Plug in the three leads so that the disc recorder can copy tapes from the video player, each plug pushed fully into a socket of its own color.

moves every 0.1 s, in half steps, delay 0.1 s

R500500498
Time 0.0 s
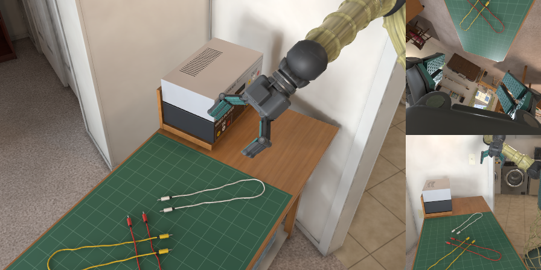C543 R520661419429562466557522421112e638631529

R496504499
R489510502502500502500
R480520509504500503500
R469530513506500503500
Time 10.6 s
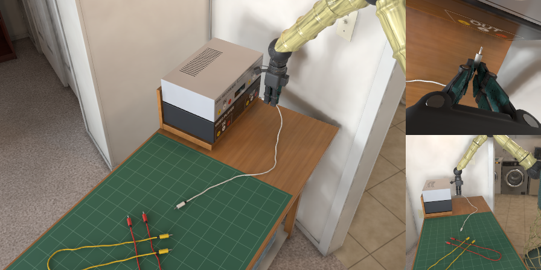C543 R573761577497600502555500583010e620613509

R479514504
R480510507
R485504505
R489500504
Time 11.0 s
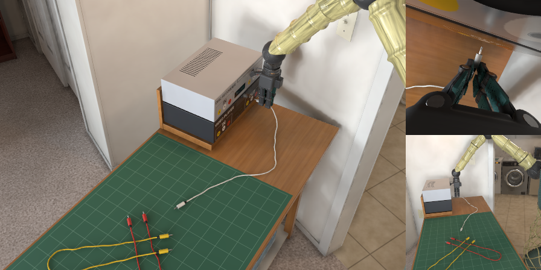C543 R568765579497600502555500583010e616617510

hold
hold
hold
R498500500
R495500503
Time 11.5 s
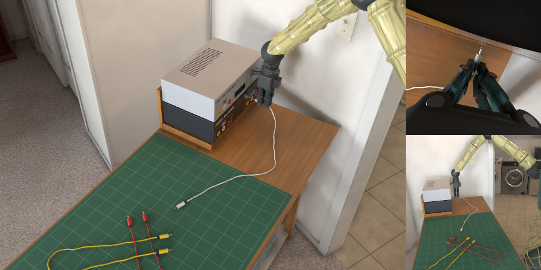C543 R567765579497600502555500583010e616617510

R493498505
R493498505
R493498503502500502500
R493496503503500507500
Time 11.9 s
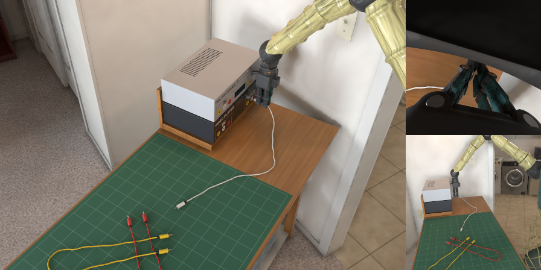C543 R566765580497600502555500583010e615619511

R491496504504500509500
R491494506508500510500
R491494504507500507500
R489492506
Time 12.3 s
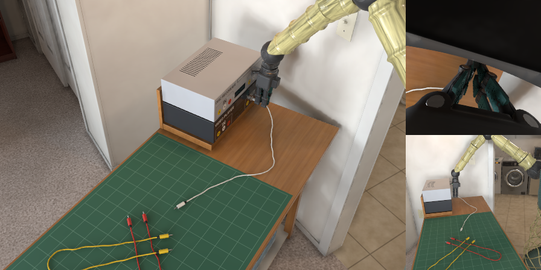C543 R565765581493600505555500583011e617618512

R484494507503500505500
R482496509
R486496508
hold
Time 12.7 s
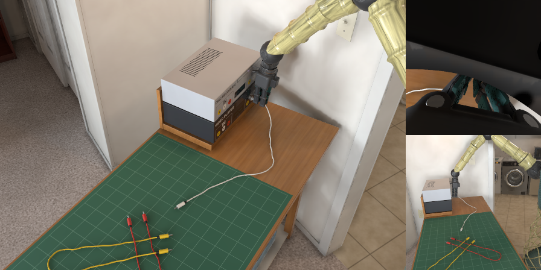C543 R564765582492600505555500583011e617619512

R491496504
R496496501
R498496500
hold
R498494500
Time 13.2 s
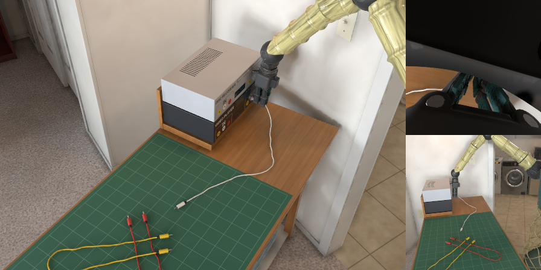C543 R564765582491599506555500583011e617618512

hold
hold
R500498498500500500500
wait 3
R500498498500500500512
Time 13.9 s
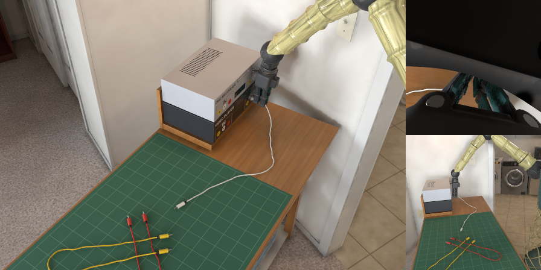C543 R564765582491599506555500583011e617618512

hold
hold
hold
R500496498
